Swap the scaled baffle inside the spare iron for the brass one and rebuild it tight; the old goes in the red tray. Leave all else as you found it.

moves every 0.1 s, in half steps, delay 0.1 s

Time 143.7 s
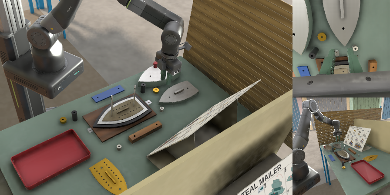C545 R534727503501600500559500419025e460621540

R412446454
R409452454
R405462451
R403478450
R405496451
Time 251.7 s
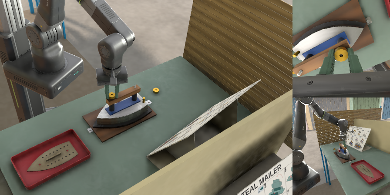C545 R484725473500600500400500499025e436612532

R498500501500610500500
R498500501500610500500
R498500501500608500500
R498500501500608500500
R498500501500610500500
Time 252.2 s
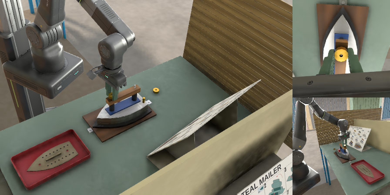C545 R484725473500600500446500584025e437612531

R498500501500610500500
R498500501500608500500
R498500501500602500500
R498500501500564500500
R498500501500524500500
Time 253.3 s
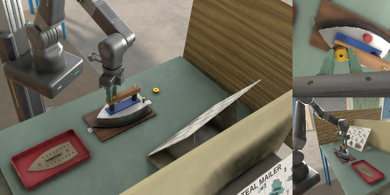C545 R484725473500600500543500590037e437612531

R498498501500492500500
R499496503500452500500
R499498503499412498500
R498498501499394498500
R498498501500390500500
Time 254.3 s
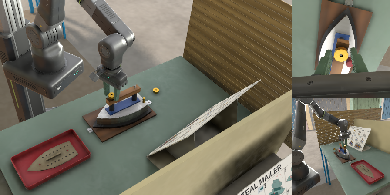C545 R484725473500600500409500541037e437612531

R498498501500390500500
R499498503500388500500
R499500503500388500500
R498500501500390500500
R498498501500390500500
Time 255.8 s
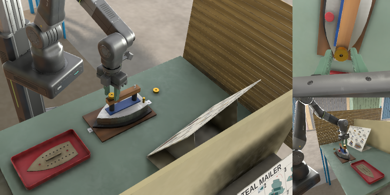C545 R484725473500600500590500456037e436612532

R498498501500388500500
R498500501500390500500
R498500501500390500500
R499498503500396500500
R499498503500434500500
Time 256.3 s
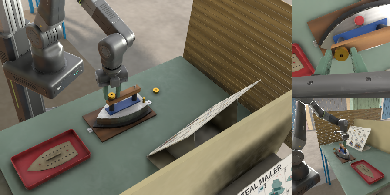C545 R484725473500600500584500553037e437612532

hold
hold
R498498501499500498500
hold
hold
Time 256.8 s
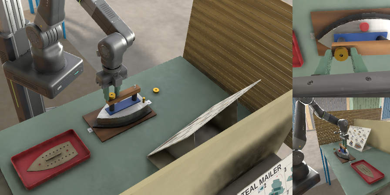C545 R484725473500600500578500562037e436612532

R498498501500500500463
hold
hold
R499500503
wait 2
R498500501500508500500
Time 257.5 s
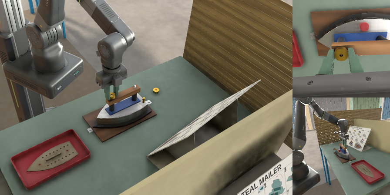C545 R484725473500600500578500562027e436612532

R498500501500546500500
R498500501500588500500
R498500501500608500500
R498500501500610500500
R498500501500610500500
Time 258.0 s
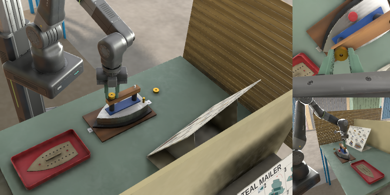C545 R484725473500600500600500492027e436612532

R498500501500612500500
R498500501500612500500
R498500501500612500500
R498500501500610500500
R498500501500610500500
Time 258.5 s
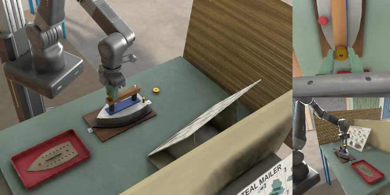C545 R484725473500600500544500410027e436612532

R498500501500612500500
R498500501500612500500
R498500501500612500500
R498500501500612500500
R498500501500610500500
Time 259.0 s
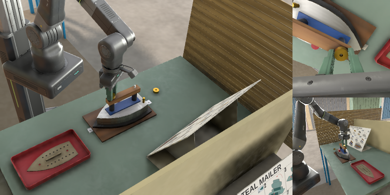C545 R484725473500600500444500417027e436612531

R498500501500610500500
R498500501500612500500
R498500501500612500500
R498500501500610500500
R498500501500610500500
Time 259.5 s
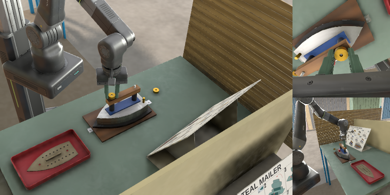C545 R484725473500600500400500505027e436612531

R498500501500612500500
R498500501500612500500
R499500503500612500500
R499500503500612500500
R498500501500610500500
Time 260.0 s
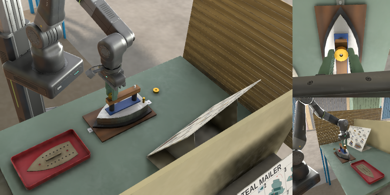C545 R484725473500600500454500589027e436612532

R498500501500610500500
R498500501500612500500
R498500501500604500500
R498500501500564500500
R498500501500524500500
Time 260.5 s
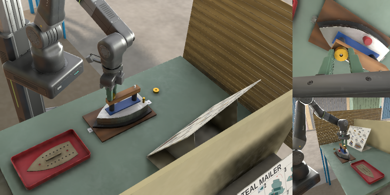C545 R484725473500600500540500592027e436612532

hold
hold
R499500503500500500510
hold
hold
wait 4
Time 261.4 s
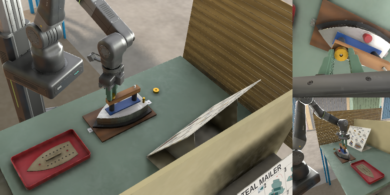C545 R484725473500600500542500591037e436612532

hold
R498500501500492500500
R498500501500454500500
R500498500500412500500
R500498500500392500500
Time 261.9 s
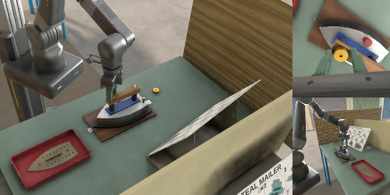C545 R484725473500600500510500599037e437612531

R498498501500390500500
R498498501500390500500
R498498501500388500500
R499500503500388500500
R499500503500390500500
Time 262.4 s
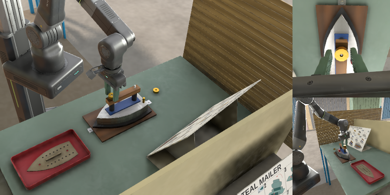C545 R484725473500600500419500559037e437612531

R498498501500390500500
R498498501500388500500
R498498501500388500500
R499500503500390500500
R499500503500390500500
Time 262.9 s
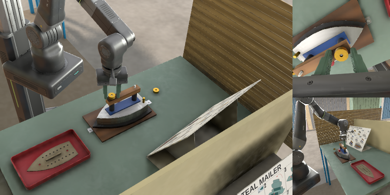C545 R484725473500600500408500461037e437612531

R498498501500388500500
R498498501500388500500
R498498501500390500500
R499500503500390500500
R498498501500388500500
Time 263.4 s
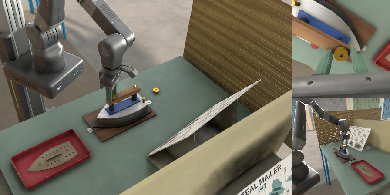C545 R484725473500600500487500401037e437612531

R498498501500388500500
R498498501500390500500
R499500503500390500500
R499500503499388498500
R499498503499388498500
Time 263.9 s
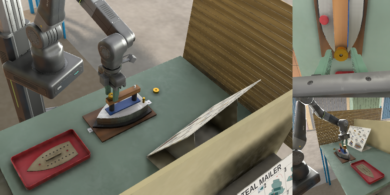C545 R484725473500600500579500439037e437612531

R498498501500390500500
R498498501500390500500
R498500501500388500500
R498498501500388500500
R499498503500398500500
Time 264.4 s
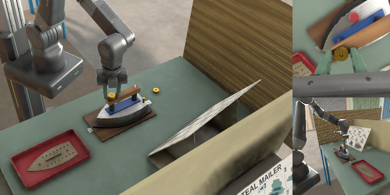C545 R484725473500600500593500537037e437612531

R499498503499436498500
R498500501499476498500
hold
hold
R499498503500500500463
hold
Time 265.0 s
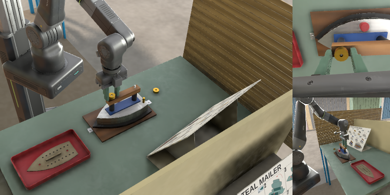C545 R484725473500600500578500562037e436612531

hold
hold
hold
hold
R498498501500508500500
R498498501500546500500
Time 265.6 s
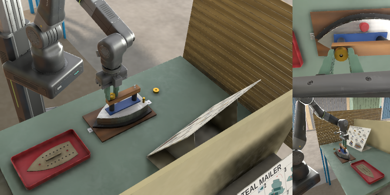C545 R484725473500600500580500560026e436612531

R498498501500588500500
R498498501500608500500
R498500501500610500500
R498500501500610500500
R498500501500612500500
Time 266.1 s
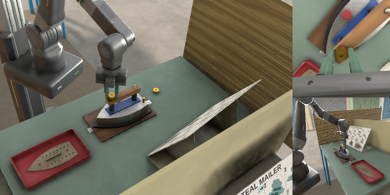C545 R484725473500600500596500472026e436612531

R498500501500612500500
R498500501500612500500
R498500501500612500500
R498500501500610500500
R498500501500610500500
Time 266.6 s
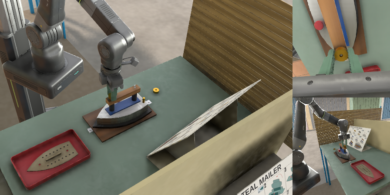C545 R484725473500600500524500403026e437612531

R498500501500612500500
R498500501500612500500
R498500501500612500500
R498500501500612500500
R498500501500610500500
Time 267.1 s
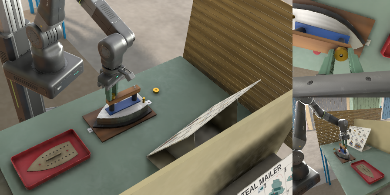C545 R484725473500600500428500430026e437612531

R498500501500610500500
R498500501500612500500
R498500501500612500500
R499500503500612500500
R499500503500612500500
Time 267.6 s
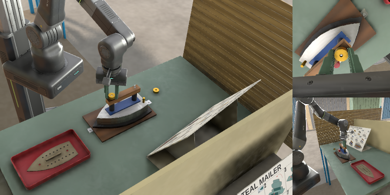C545 R484725473500600500404500526026e437612531

R499500503500610500500
R499500503500610500500
R499500503500612500500
R498500501500612500500
R498500501500610500500
